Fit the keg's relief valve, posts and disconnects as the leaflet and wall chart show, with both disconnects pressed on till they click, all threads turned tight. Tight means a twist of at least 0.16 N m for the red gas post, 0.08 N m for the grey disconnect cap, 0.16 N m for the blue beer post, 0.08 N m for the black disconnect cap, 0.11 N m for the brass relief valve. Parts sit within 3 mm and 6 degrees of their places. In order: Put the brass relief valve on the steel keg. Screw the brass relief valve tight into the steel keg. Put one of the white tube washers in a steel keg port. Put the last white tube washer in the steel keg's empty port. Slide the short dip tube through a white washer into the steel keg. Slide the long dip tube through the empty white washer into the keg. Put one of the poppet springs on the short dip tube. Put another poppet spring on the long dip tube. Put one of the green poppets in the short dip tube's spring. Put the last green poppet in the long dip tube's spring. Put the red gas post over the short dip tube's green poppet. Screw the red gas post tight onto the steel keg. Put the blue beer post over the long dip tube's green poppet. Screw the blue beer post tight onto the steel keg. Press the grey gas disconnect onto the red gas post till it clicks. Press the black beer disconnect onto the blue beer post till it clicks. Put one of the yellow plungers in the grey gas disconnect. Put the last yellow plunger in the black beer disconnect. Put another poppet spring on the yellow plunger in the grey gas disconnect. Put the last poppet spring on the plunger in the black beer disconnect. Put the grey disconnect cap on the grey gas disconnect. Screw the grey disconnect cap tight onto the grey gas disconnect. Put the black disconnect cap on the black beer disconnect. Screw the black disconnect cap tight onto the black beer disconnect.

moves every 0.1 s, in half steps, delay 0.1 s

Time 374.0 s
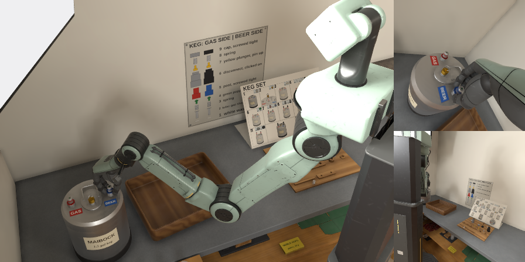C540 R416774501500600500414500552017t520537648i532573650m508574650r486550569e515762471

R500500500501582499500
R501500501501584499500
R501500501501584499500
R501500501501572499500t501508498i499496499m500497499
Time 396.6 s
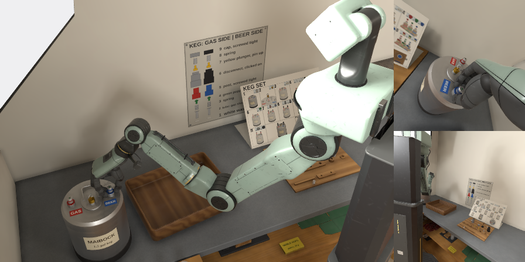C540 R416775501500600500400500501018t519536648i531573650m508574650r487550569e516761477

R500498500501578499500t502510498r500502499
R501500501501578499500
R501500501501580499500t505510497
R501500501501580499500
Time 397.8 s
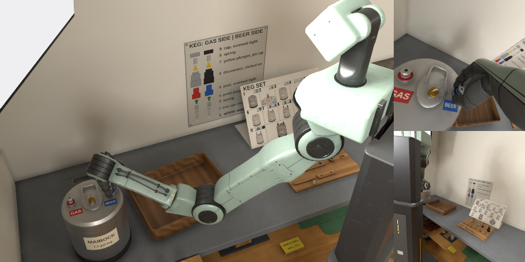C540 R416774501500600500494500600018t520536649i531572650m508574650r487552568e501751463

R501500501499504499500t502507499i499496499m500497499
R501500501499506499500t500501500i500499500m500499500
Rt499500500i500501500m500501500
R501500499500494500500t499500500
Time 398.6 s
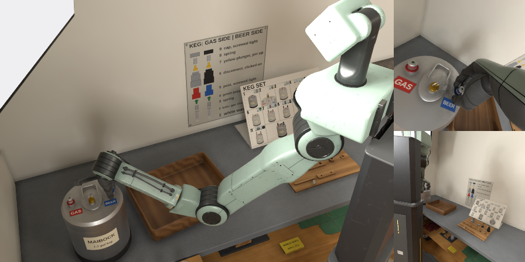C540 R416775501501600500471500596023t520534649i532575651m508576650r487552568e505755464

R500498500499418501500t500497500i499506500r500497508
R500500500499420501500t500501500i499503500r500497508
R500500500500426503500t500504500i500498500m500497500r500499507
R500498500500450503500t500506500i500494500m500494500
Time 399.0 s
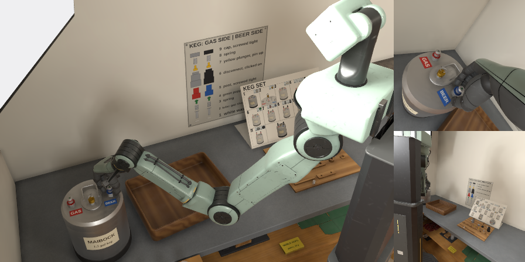C540 R416775501501600500420501560032t520530649i531582650m508581650r487549575e514761469

R500498500499478501500t500506500r500500503
Rt500505500i500494500m500494500
Rt500501500i500494500m500494500
Rt500505499i500496499m500497499
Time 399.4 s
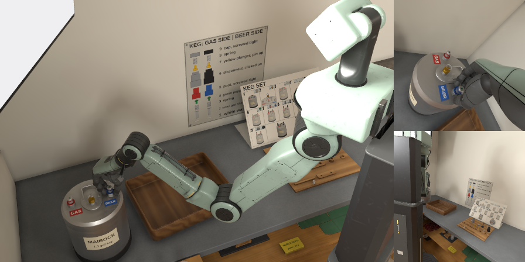C540 R416775501500600500408500540021t520536649i531576650m508575650r487548580e516762472

Rt502518495i499492497m499493496r500500497
Rt503529489i498488495m499488493r500500496
Rt503532488i497486495m499486493
Ri497485495m499485493r500500496
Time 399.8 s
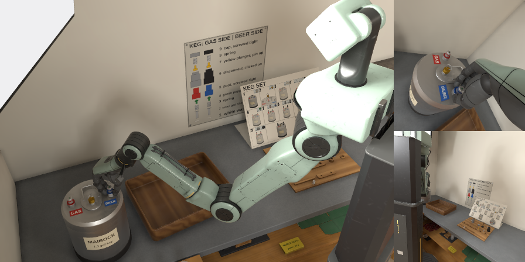C540 R416775501500600500408500540016t520538648i531574650m508574650r487548577e516762472

hold
R500500503500504500500t504530488r500500497
R500500503500520500500r500501497
R500500503500540500500
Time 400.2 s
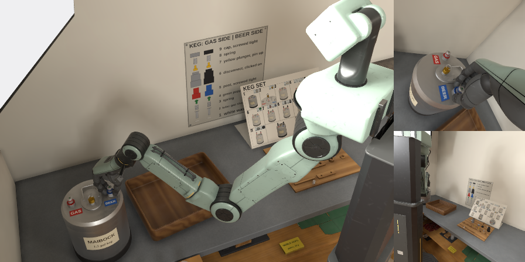C540 R416775501500600500410500543016t519538648i531574650m508573650r487549573e516762472

R500500503500550500500r500501497
R500498503501548501500
R501498501501528501500t509530489m499484493r500501497
R500500503501512499500
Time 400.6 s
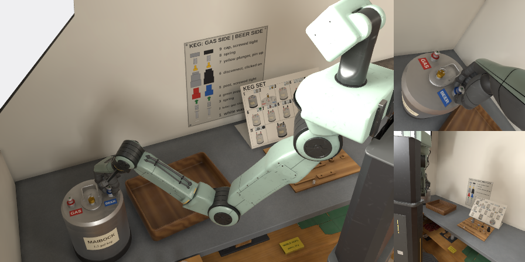C540 R416775501499600500429500570015t514539648i531573650m508573650r487550569e514761468

R500500503501524499500
R500498503500538500500t511530489r500501499
R500498503500528500500
R500500503501514499500t513531489i496485495m500486494
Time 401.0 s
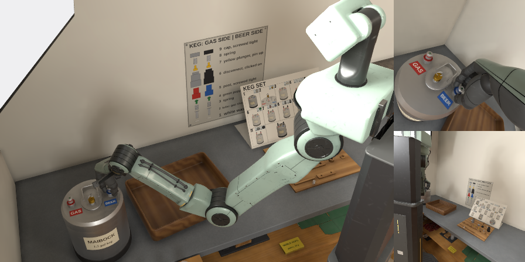C540 R416775501500600500443500582014t514539648i532573650m507572649r487551567e511760466

R500500503500522500500
R500500500500536500500
R496500499501528499500t513531488i497483493m500491496
Rt510523492i497486495m500495498
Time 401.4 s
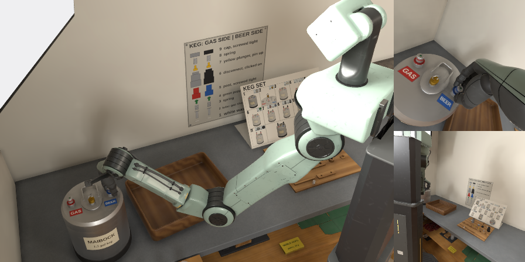C540 R417775502500600500461500592012t514539648i531574650m507568648r487551567e508757464

R496500499500498500500t505508498i499496499m500498499
R496500499499492501500t501499500i500501500m500501500
Ri500501500
Rt502500500i500501500m500501500
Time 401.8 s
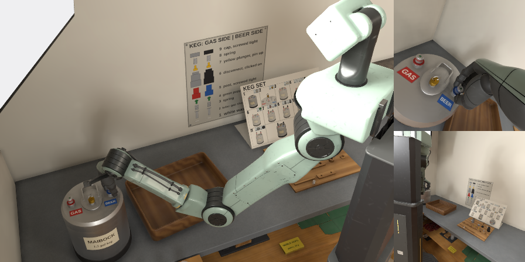C540 R416774502500600500459500591016t513537648i532575650m507569648r487551567e508758464

Rt502500500i499501500m500501500
Rt502498500i499504500m500504500
Rt504495500i499506500m500510501r500499504
Rt505493500i500506500m501513502r500499506
Rt505495500r500499506
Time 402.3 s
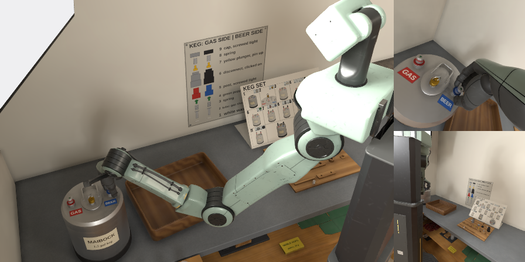C540 R416774501500600500459500591027t516532648i531580650m507576649r487551569e508757464

Rt502499501i500501500m501503501r500499507
R501500501500480500500t501501500r500499506
R501500501499446499500r500499505
R501500501499426499500t500501500
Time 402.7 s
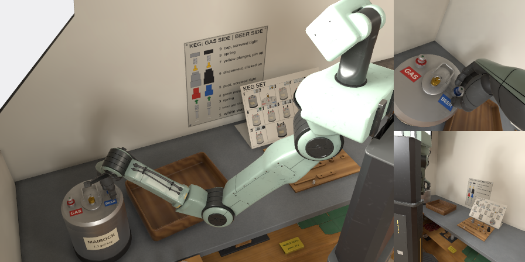C540 R416775501500600500448500585033t520530649i531582650m508582650r487549578e511759466

R501498501500420500500
R500500500499422501500
R500500500499448501500
hold
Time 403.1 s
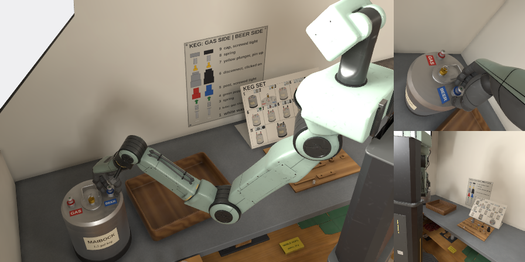C540 R416775501501600500410501543032t520530649i531582650m508582650r487549579e515762472

hold
R500500500499500501500t500501500i500497500m500499500
Rt500505500i500494500m500495500
Ri500493500m500495500
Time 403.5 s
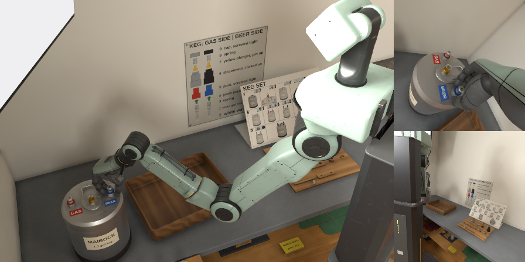C540 R416775501500600500408500540032t520531649i531582650m508581650r487549579e516762472

Rt500505500i500493500m500495500
Rt500504500i500493500m500495500
Rt500499500i500498499m500495500
Rm500495500
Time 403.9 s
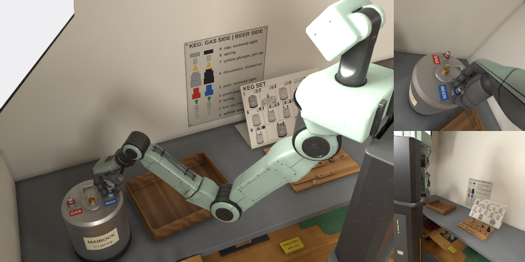C540 R416774501500600500408500540020t520535649i531575651m508574650r487549579e516762472

Rt501510497i499491497m500496498r500500499
Rt502522494i498486497m499493496r500500496
Rt503532489i497482495m499488494
Rt502528491i497484495m499489495r500500496
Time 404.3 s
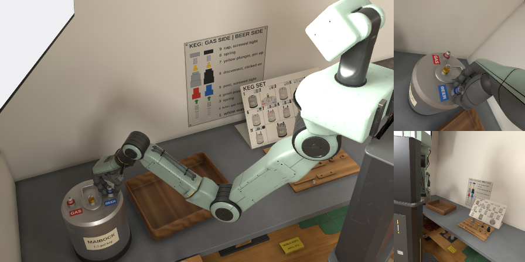C540 R416775501500600500408500540017t520536649i532573651m508572649r487549577e516762472

Rt502526491m500490495r500500497
Rt503528490i496482494m500489495r500500497
Rt503531488i496481493m500487494r500501497
Rr500501497
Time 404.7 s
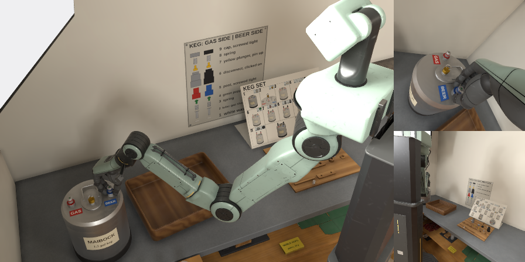C540 R416774501500600500408500540016t520537649i531573651m508572649r487549572e516762472

Rr500501497
Rr500501497
hold
Rr500501498
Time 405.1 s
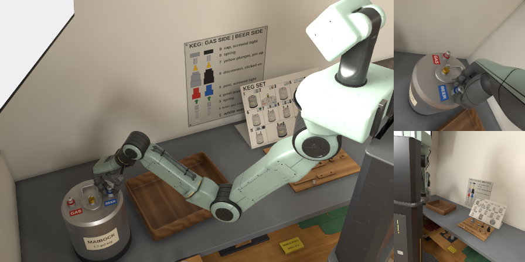C540 R416774501500600500408500540016t520538649i531573651m508572649r487551568e516762472

R500500500500500500500
R500500500500516500500
R500500500500538500500
R500500500500548500500
R501500501503548500500t505525491i497484494m499488494
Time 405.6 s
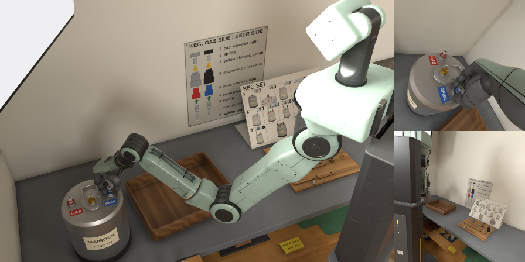C540 R416774501500600499418500557016t516538648i531572651m509573650r487551567e514761469

R503500503503532500500t508523493i497487495m499488495
R502500504500514500500t510525492i497486495m499486494
R503500503500520500500t512529490i496484494m498484493
R503500503500536500500t513531489
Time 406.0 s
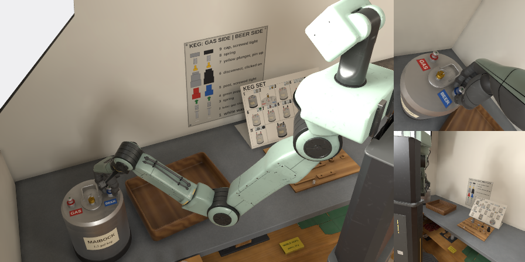C540 R416775501500600500432500573015t514538648i532571650m509574650r487551567e512760467

R501500501500530500500i496483493
R501500501501514499500t513530488i496482493m500487494
R501500501501520499500
R500500503500538500500t515530489
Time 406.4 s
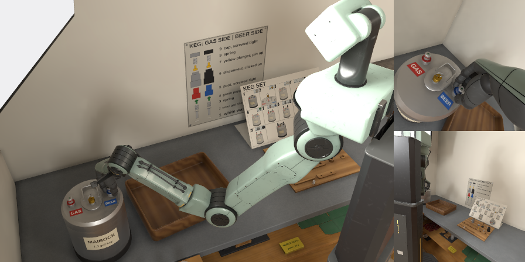C540 R416775501500600500446500584013t513539648i533571650m507572649r487551567e510759465

R500500503500532500500
Rt515525491i495484494m500489495
R499500499500498500500t506511498i498493498m500497499
R499500499499492499500t499500500i501500500m500502501
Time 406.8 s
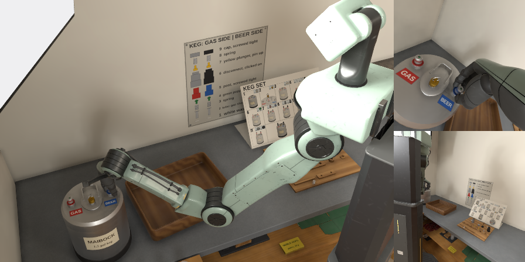C540 R416775502500600500461499592013t512539648i533571650m508570648r487551567e508757464

hold
R499500499500498500500t500500499i500500499m500502500
Ri499501500m500502500
Rt501499500i499502500m500503500
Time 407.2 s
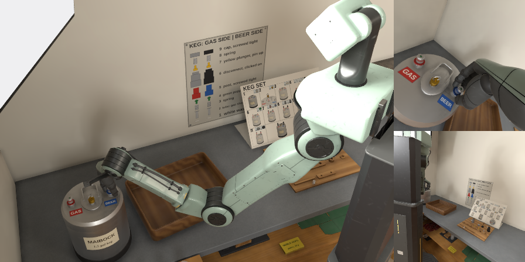C540 R416775501500600500458500591017t511537648i534573650m508573649r487551567e508758465

Rt503495500i500507499m500507500r500499502
Rt506491501i499511499m500509500r500499506
Rt507493501i498507500m500506501r500497508
R500498500t505498501r500498508
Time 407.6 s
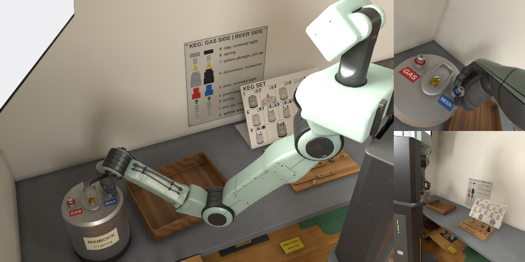C540 R416774501500600500458500591028t514532648i533580650m508579649r487550570e508758465

R501478501r500499506
R504454504t501501500i499500500m500501500
R528456523t500499500i499501500m500502500r500500502
R558476544500498500500t500499500
